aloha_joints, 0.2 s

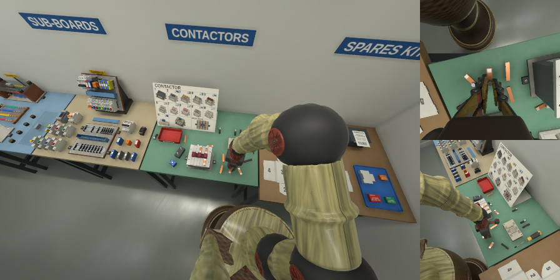R joints -36 4 49 108 0 18 -151, 351 231 56, 0 0 -100, -12 99 0, 11. Torso joints 261. Camera 34 222 933, 43 20 -88, 43 -90 0
[-0.625, 0.075, 0.860, 1.887, -0.003, 0.314, -2.633, 0.08, 0.261]

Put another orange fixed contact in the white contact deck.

[-0.679, 0.050, 0.831, 1.894, -0.005, 0.362, -2.246, 0.06, 0.261]
